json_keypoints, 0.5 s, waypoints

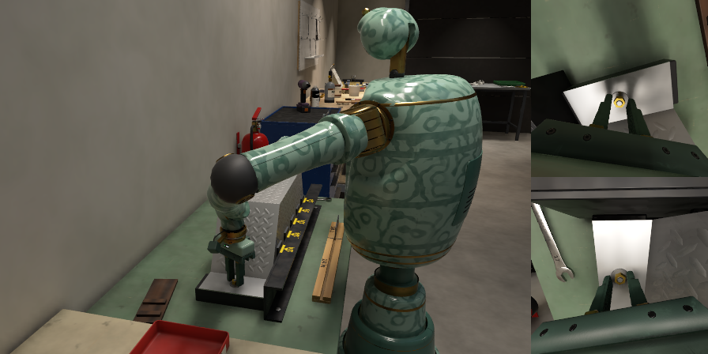R 554 -279 61, 0 -1 -100, -53 85 -1, 26. L 337 334 61, -1 -1 -100, 99 -17 -1, 26. Base. Camera -282 1109 667, 53 -79 -31, -83 -56 0
{"right": {"points": [554.3, -278.0, 181.3, 565.9, -298.7, 61.5, 541.6, -259.5, 61.2]}, "left": {"points": [337.9, 335.2, 180.9, 359.6, 330.3, 60.7, 314.2, 338.2, 61.0]}, "base": [0.0, 0.0, 0.000]}

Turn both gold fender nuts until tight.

{"right": {"points": [554.6, -277.4, 181.0, 576.6, -275.2, 60.8, 531.1, -282.2, 61.2]}, "left": {"points": [337.4, 335.1, 180.8, 349.8, 353.1, 60.6, 324.8, 314.4, 61.0]}, "base": [0.0, -0.2, 0.000]}
